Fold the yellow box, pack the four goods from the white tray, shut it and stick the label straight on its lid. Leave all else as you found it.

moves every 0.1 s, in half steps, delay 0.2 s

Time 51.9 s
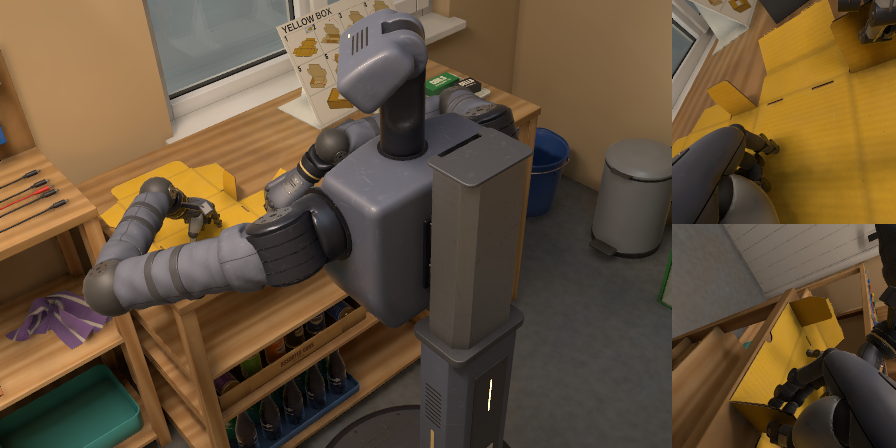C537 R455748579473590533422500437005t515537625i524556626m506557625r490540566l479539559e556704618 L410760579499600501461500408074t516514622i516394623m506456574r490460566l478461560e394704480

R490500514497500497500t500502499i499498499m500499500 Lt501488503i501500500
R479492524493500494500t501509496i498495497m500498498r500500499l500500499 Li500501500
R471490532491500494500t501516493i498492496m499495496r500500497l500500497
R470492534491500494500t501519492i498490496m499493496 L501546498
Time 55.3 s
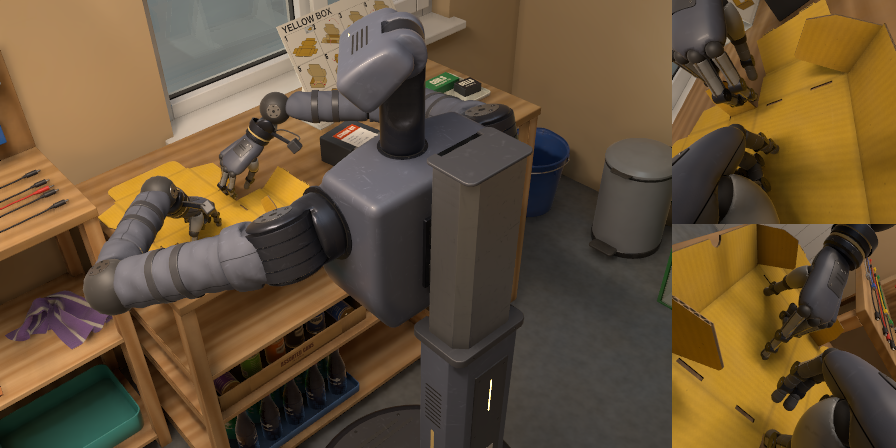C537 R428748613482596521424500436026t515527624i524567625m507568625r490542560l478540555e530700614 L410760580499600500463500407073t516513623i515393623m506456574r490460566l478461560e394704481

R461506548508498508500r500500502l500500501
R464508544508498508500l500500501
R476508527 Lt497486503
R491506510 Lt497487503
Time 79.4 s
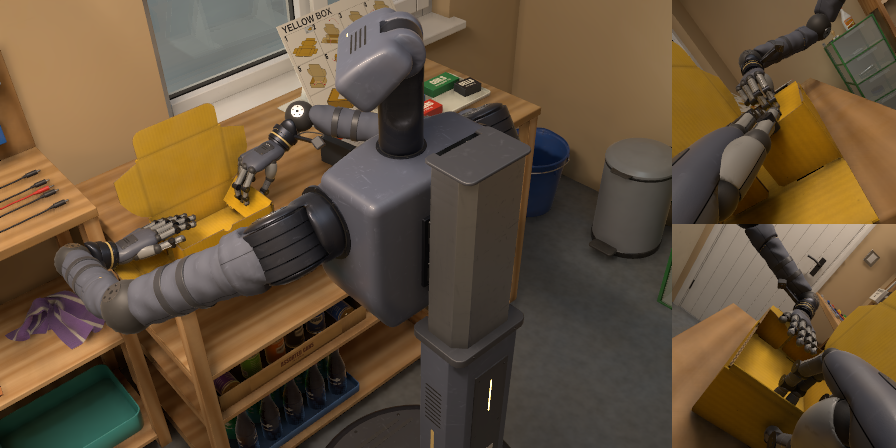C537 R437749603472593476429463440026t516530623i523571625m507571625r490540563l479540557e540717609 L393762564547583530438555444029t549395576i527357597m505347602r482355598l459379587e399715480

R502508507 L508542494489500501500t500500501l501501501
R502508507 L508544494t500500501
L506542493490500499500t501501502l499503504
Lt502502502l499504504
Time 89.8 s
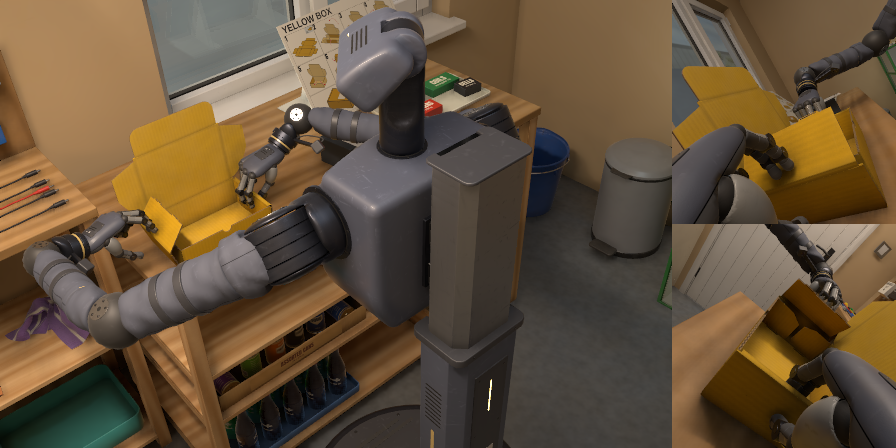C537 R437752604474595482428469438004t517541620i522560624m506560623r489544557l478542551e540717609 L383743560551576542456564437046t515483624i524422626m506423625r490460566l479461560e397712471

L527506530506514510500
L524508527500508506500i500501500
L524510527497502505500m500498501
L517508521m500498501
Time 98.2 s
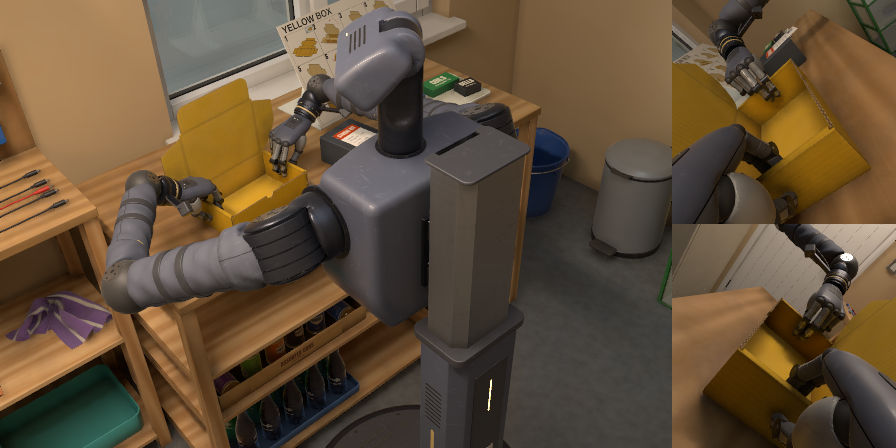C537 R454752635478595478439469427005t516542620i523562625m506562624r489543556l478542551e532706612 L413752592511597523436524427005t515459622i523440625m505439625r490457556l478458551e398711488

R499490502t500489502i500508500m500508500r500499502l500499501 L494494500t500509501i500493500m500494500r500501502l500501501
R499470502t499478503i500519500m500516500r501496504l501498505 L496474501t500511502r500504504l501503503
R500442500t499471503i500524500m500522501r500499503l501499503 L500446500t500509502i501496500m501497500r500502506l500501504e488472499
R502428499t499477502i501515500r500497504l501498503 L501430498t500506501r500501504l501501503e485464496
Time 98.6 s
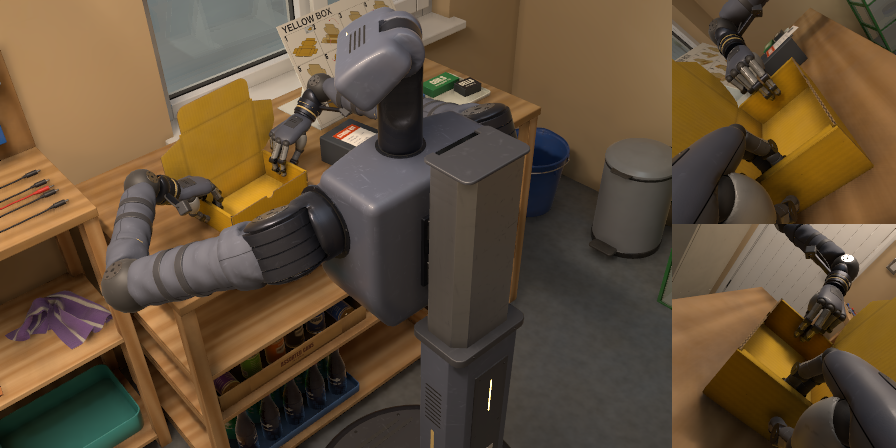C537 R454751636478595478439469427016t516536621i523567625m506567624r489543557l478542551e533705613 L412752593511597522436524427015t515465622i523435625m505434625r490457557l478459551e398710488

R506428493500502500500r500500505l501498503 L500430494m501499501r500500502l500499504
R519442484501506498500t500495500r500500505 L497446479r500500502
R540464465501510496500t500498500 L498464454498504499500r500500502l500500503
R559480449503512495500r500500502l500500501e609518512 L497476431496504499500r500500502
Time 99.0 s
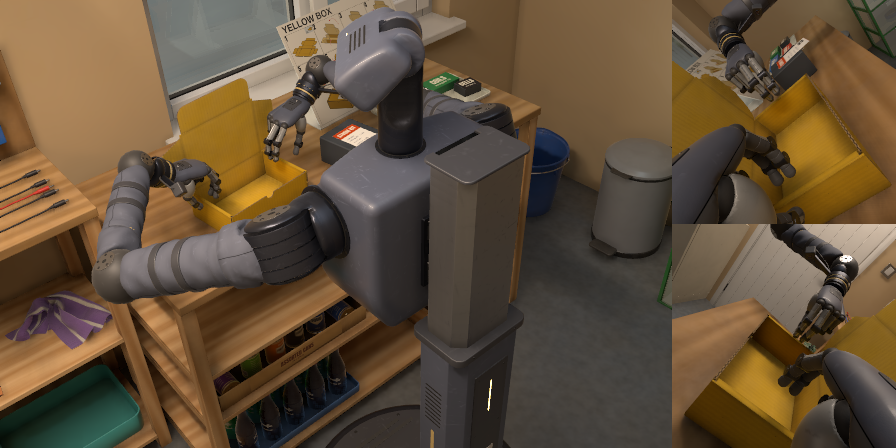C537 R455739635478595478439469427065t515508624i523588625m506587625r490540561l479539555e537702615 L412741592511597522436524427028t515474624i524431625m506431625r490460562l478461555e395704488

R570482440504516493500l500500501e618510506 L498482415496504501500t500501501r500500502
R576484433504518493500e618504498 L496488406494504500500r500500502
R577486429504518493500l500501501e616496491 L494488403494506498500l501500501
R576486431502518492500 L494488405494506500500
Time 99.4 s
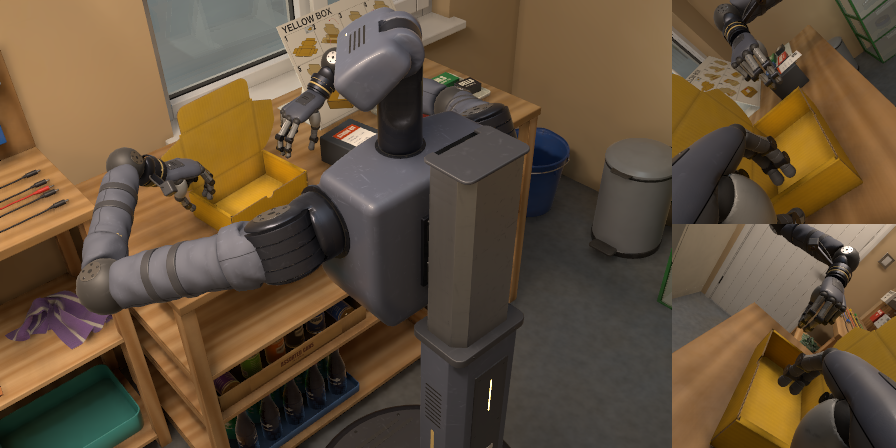C537 R466731626480597483430474433068t515505624i524588625m506589625r490540566l479538558e559705618 L411733578511597520434522428030t515475624i524431625m507431626r490460565l478460559e392701476

R577486433502518492500 L494490403494506500500
R567488441502514492500 L494488403494506498500
R538492465501508496500 L494488403494506498500
L495490416494504500500
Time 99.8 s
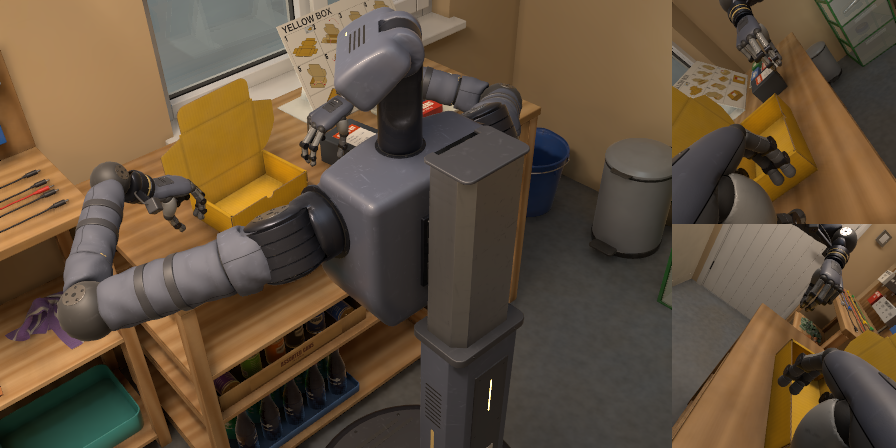C537 R483728611484598489420481443069t515505624i524588625m506589625r490540566l478539559e583702614 L409730557511598516431519430030t514476625i524431625m507431626r490460566l479460560e392697457

L498496454
hold
L499500502
hold
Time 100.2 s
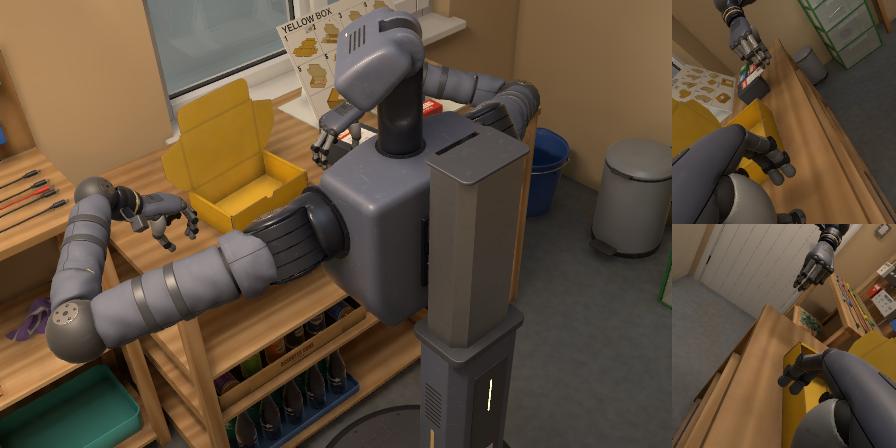C537 R488727606485598490418482446069t515505624i524588625m506589625r490540566l478539559e589700613 L408728540511599512429517431030t514476625i524431625m507431626r490460566l479460560e394691443

hold
hold
L501500498
R502500501 L503496497
R504498499 L505494495
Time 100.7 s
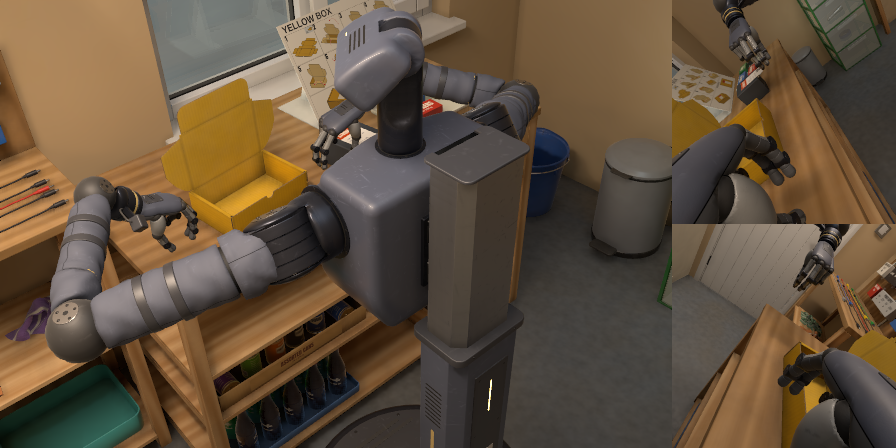C537 R488727606485598490418482446069t515505624i524588625m506589625r490540566l478539559e589700613 L408728540512599512429517431030t514476625i524431625m507431626r490460566l479460560e394691443

L505494497
hold
hold
hold
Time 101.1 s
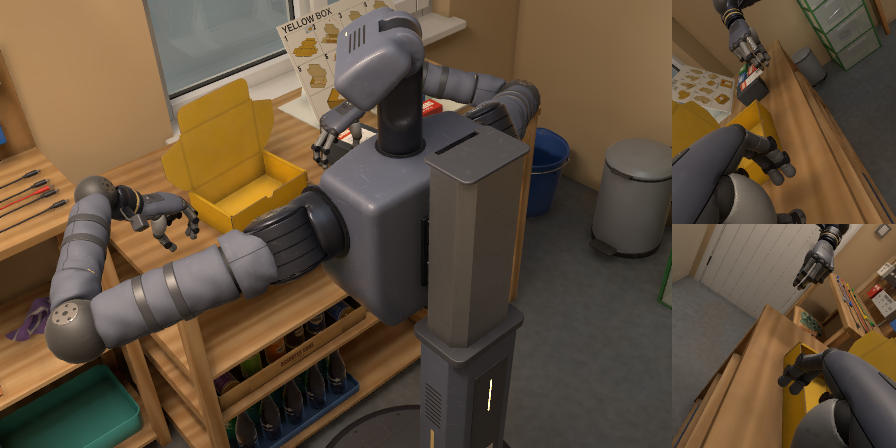C537 R488727606485598490418482446069t515505624i524588625m506589625r490540566l478539559e589700613 L409727540512599512429517431030t514476625i524431625m507431626r490460566l479460560e394691442

B500500498
L501500498 B500500493
B500500485
B500500477
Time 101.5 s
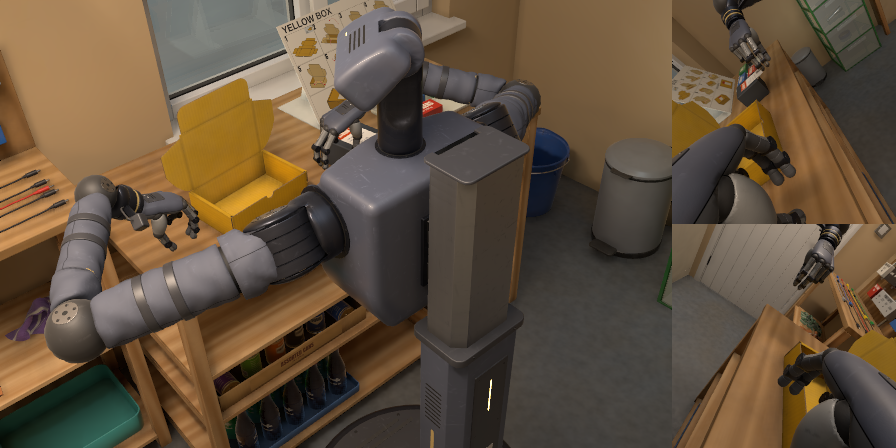C537 R489727606485598490418482446069t515505624i524588625m506589625r490540566l478539559e589700613 L409727540512599512429517432030t514476625i524431625m507431626r490460566l479460560e394691443

R502500501 L501500502 B500500470
B500500463
R502500501 B500500456
L500500500500502500500 B500500449
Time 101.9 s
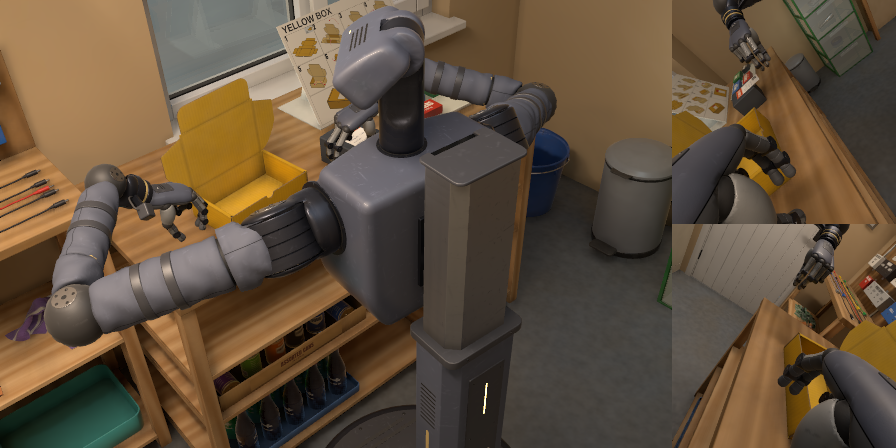C537 R498727609485598491414482452069t515505624i524588625m506589625r490540566l478539559e597700608 L413727549513599511424517437030t514476625i524431625m507431626r490460566l479460560e391691451

R502500501 B500500443
R502500501 L501498502 B500500438
B500500433
L502500501 B500500429
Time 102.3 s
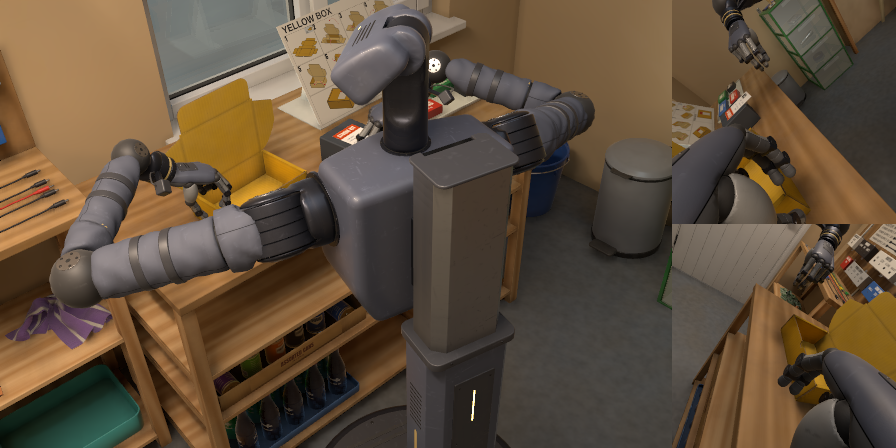C537 R517727612483598494407482467069t515505624i524588625m506589625r490540566l478539559e614700596 L424727566514599509414517451030t514476625i524431625m507431626r490460566l479460560e387691472

B500500425
B500500422
B500500420
R502500499 B500500418
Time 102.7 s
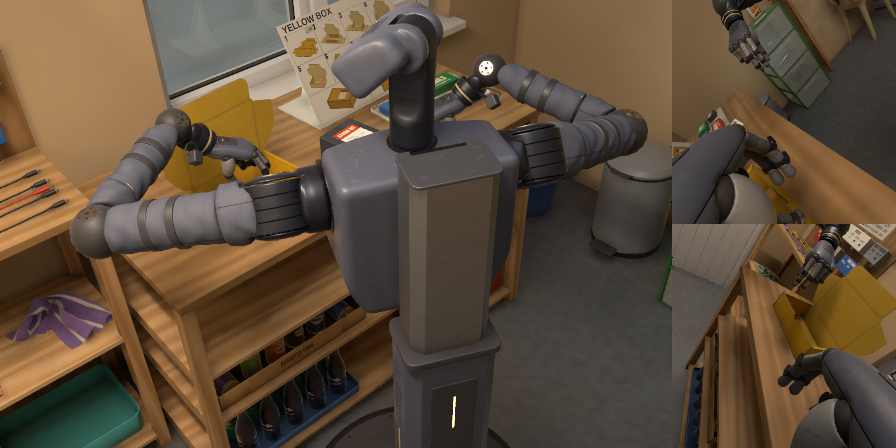C537 R540727611483598497403482485069t515505624i524588625m506589625r490540566l478539559e635700575 L440727584516599506407517468030t514476625i524431625m507431626r490460566l479460560e386691502

B500500417
B500500417
B500500418
B500500419
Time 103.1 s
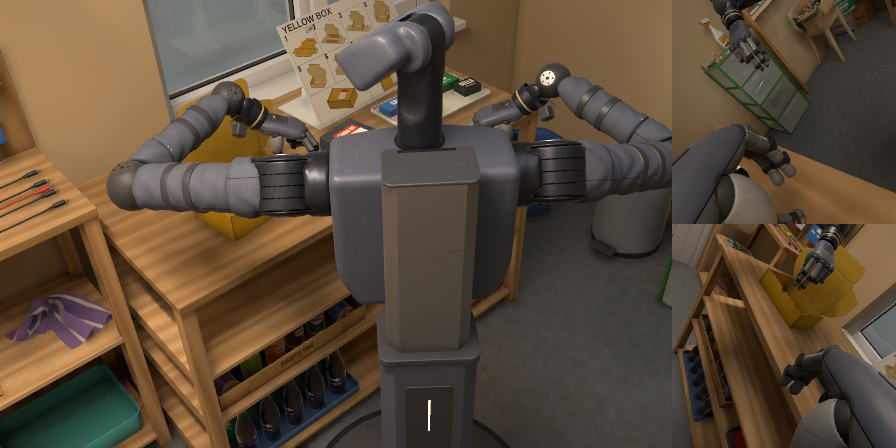C537 R573727602482598502402482513069t515505624i524588625m506589625r490540566l478539559e652700545 L470727604517599501402517495030t514476625i524431625m507431626r490460566l479460560e393691537

B500500421
B500500424
B500500427
B500500432
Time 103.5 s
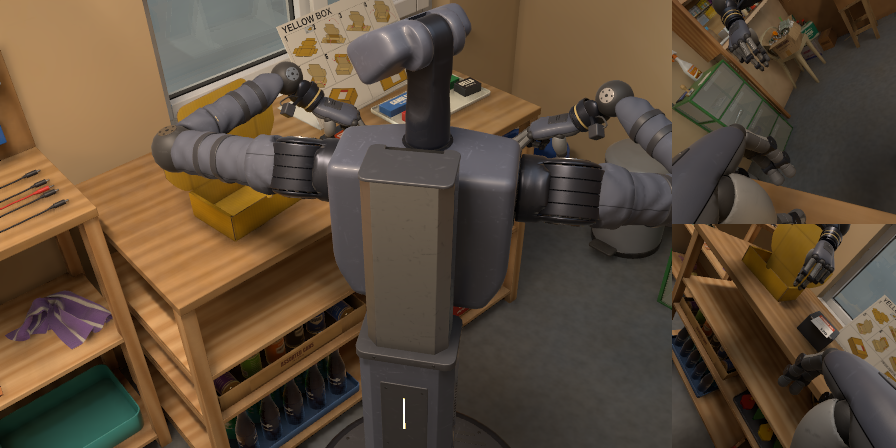C537 R599727587483598506408482536069t515505624i524588625m506589625r490540566l478539559e661700512 L499727614516599497403517519030t514476625i524431625m507431626r490460566l479460560e408691568

B500500437
B500500442
R498500501 B500500447
L498500499 B500500454
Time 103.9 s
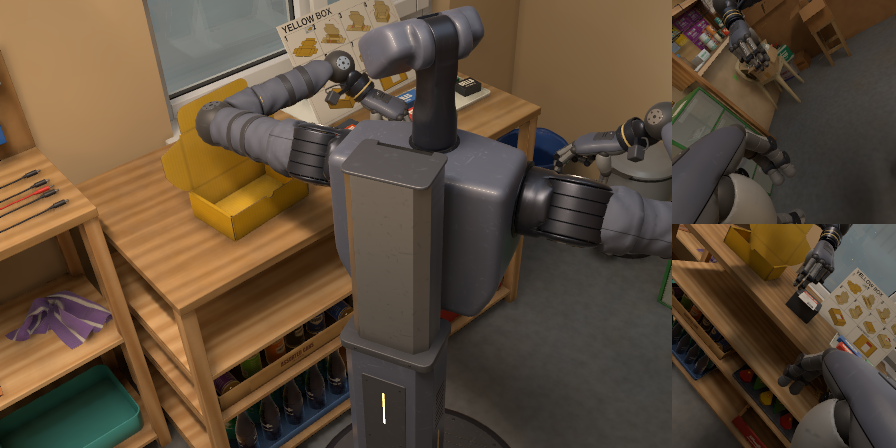C537 R617727570485598509418482554069t515505624i524588625m506589625r490540566l478539559e663700483 L524727617515599494409517539030t514476625i524431625m507431626r490460566l479460560e427691590

B500500461
B500500468
B500500476
R499498502 B500500483
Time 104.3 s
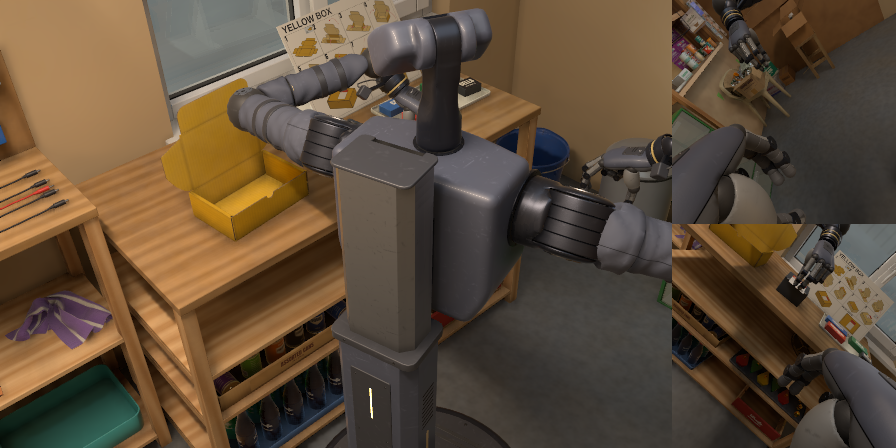C537 R626727558486598511426482564069t515505624i524588625m506589625r490540566l478539559e660700464 L541727616514599492415517550030t514476625i524431625m507431626r490460566l479460560e442691604

L496500501 B500500491
B503500497
B514500500
L502500501 B528500501
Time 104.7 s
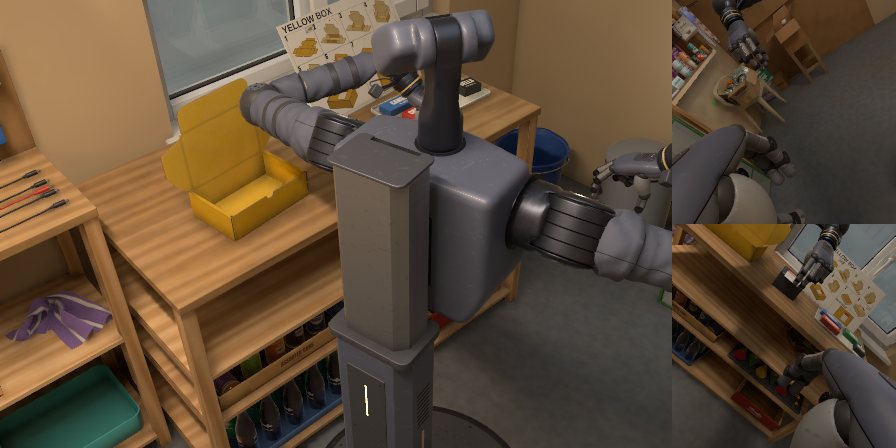C537 R629727553487598512428482568069t515505624i524588625m506589625r490540566l478539559e658700457 L546727615514599491418517554030t514476625i524431625m507431626r490460566l479460560e448691608

R504504507498500499500 B542500501
R504506507 B551500501
B555500500
B554500500
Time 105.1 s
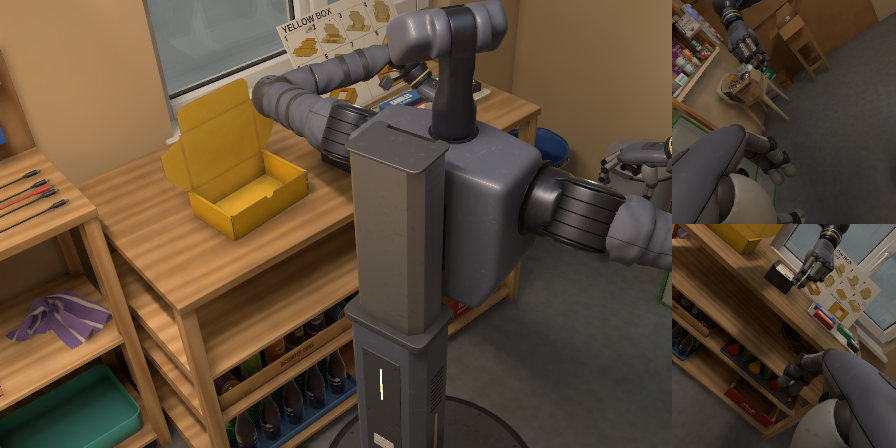C537 R636726562488598512428483568069t515505624i524588625m506589625r490540566l478539559e665700466 L553726623514599492417517554030t514476625i524431625m507431626r490460566l479460560e455691617

B547500500
B536500500
B522500500
B508500501
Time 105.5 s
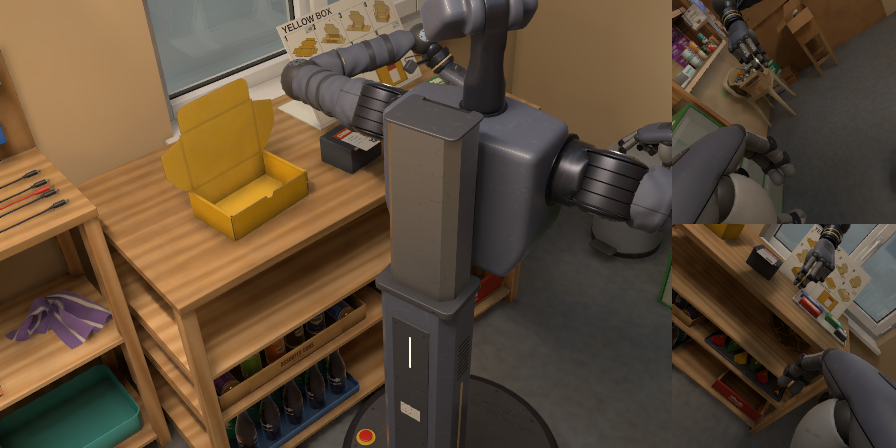C537 R651727582487599511428483568069t515505624i524588625m506589625r490540566l478539559e679700484 L569727644514599491417517554030t514476625i524431625m507431626r490460566l479460560e469691635

B500500506
R497496495 B499500512
L500500500500498500500 B500500520
B500500526
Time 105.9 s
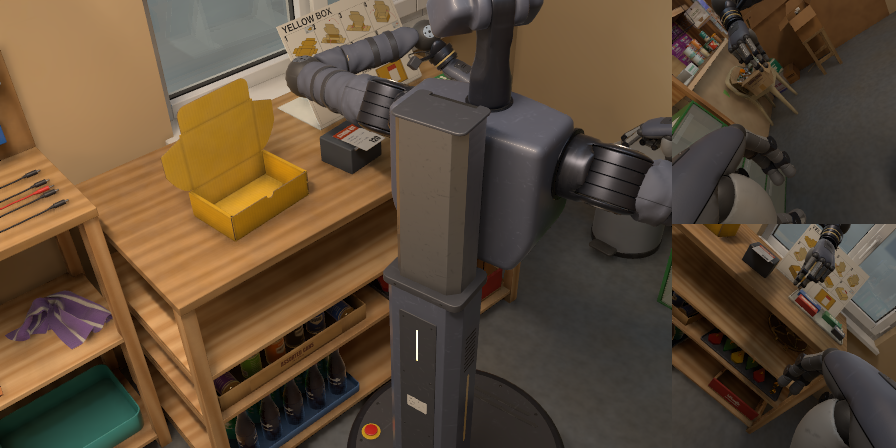C537 R652727585487599511427483567069t515505624i524588625m506589625r490540566l478539559e683700489 L569726646514599491417517553030t514476625i524431625m507431626r490460566l479460560e472691639

L497502503 B500500533
R498498499 B500500539
B500500546
R498500501 B499500551
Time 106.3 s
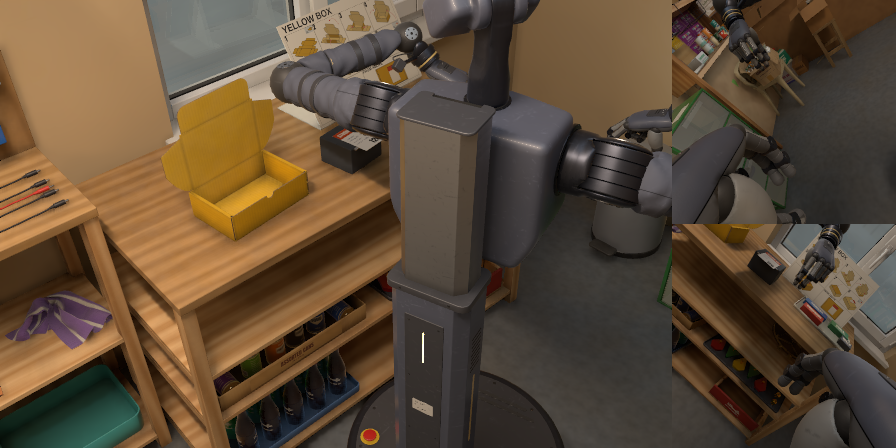C537 R647727594486599510422483560069t515505624i524588625m506589625r490540566l478539559e685700499 L558727648515599493412517545030t514476625i524431625m507431626r490460566l479460560e463691632

L500500500 B500500557
B500500562
B500500566
B500500570
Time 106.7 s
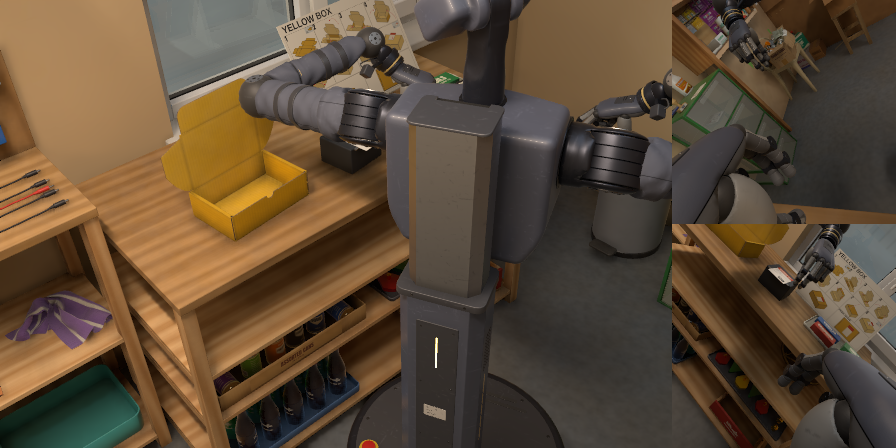C537 R634727609485599508413483547069t515505624i524588625m506589625r490540566l478539559e687700520 L538727647516599495406517530030t514476625i524431625m507431626r490460566l479460560e447691617

B500500574
L498500499 B500500577
R500500500500498500500 B500500580
B500500582
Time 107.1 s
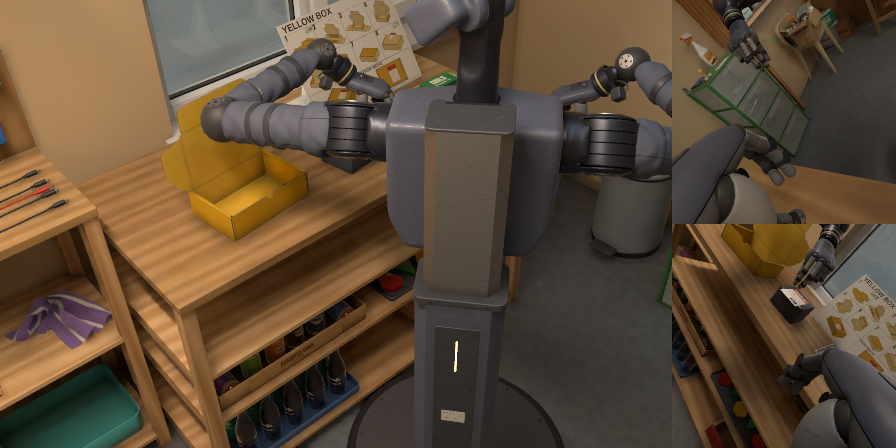C537 R616727623484599505406483530069t515505624i524588625m506589625r490540566l478539559e684700549 L514727643517599498402517512030t514476625i524431625m507431626r490460566l479460560e429691593

B500500583
R498498499 B500500584
B500500584
B500500584
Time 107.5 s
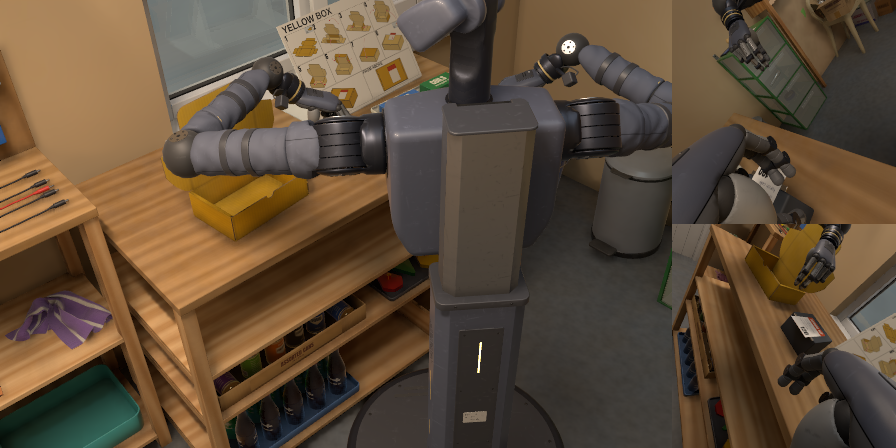C537 R585727638483599500401483502069t515505624i524588625m506589625r490540566l478539559e673700582 L482727628516599503403517484030t514476625i524431625m507431626r490460566l479460560e415690561

B500500583
B500500581
B500500578
B500500576
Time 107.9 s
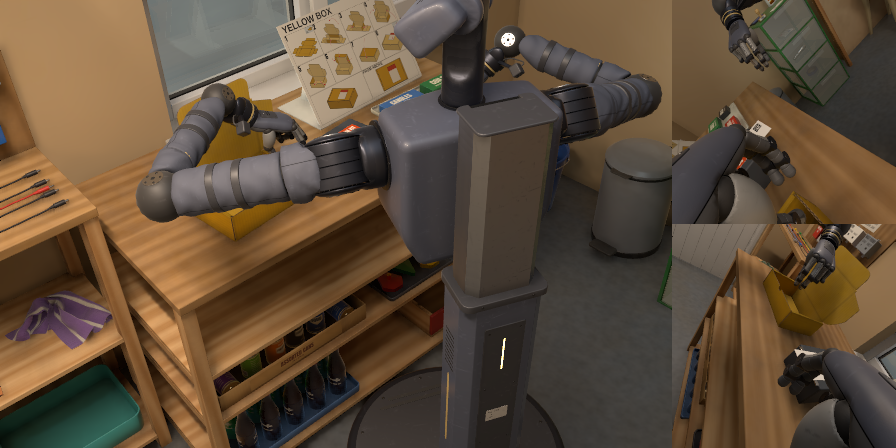C537 R555727643484599496404483477069t515505624i524588625m506589625r490540566l478539559e654700611 L457727608515599507410517460030t514476625i524431625m507431626r490460566l479460560e410690526

B500500573
B500500569
B500500564
R502500501 B500500559
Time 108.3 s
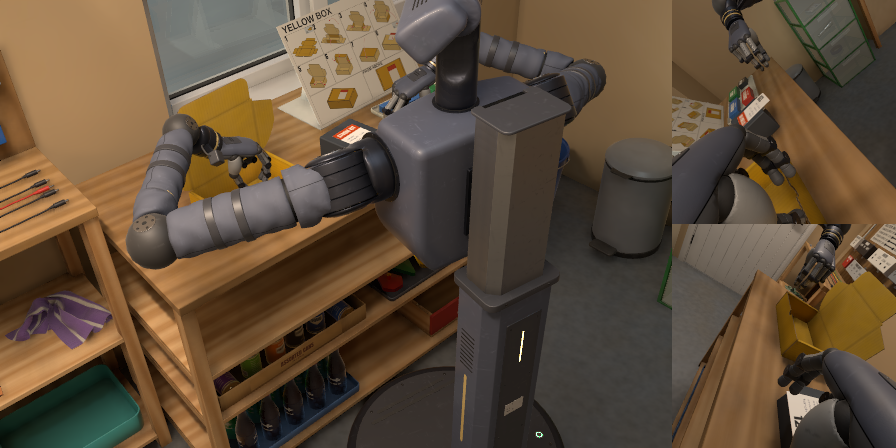C537 R527727641485599492412483456069t515505624i524588625m506589625r490540566l478539559e630700633 L440727584513599510421517441030t514476625i524431625m507431626r490460566l479460560e412690493

B500500554
L501500502 B500500549
B500500543
R502500501 B500500536
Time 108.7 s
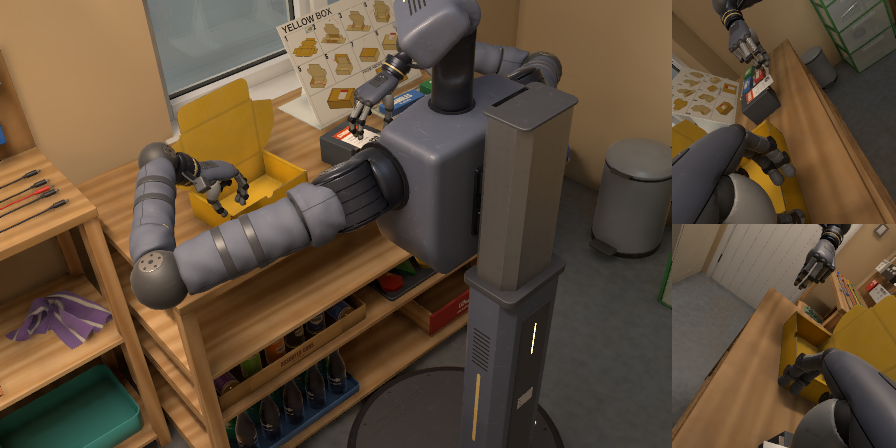C537 R507727635487599489421483441069t515505624i524588625m506589625r490540566l478539559e609700646 L431727564511599512433517428030t514476625i524431625m507431626r490460566l479460560e420690469

B500500530
B500500523
R502500501500502500500 B500500516
L501500502 B500500509
